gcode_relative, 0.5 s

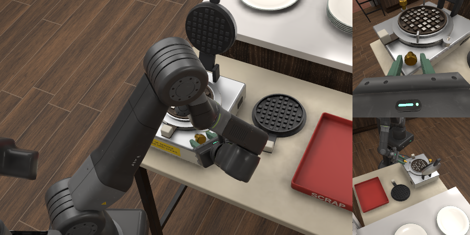R 363 -274 857, 71 47 -53, 55 -84 0, 42. Base. Camera -493 -367 2047, 61 11 -78, 6 -99 -9

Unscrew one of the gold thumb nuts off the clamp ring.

G91 G1 X-0.1 Y-0.2 Z0.1 A-0.3 B0.1 C0.0 S19.4
